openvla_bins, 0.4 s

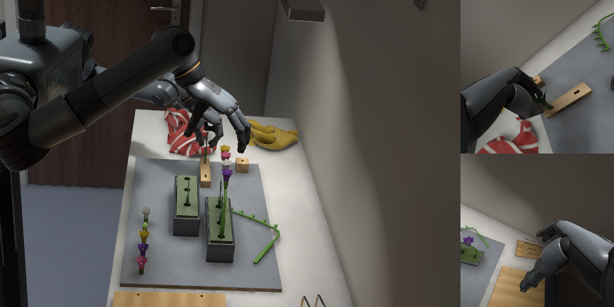R -30 -37 1417, -10 87 48, 98 17 -11, 96, tips 17 -13 122, 29 106 123, 6 107 125, -18 107 121. L -74 -35 2094, -10 87 48, -99 -6 -10, 14, tips 17 -32 124, 25 -63 124, 6 -61 125, -13 -41 67. Base. Camera 1092, 9 -87 -48

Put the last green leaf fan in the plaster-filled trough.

128 128 128 128 128 128 255 128 128 128 128 128 128 128 128 128 128 128 128 128 131 129 128 128 128 0 128 123 128 128 132 128 128 133 128 128 128 128 128 128 128
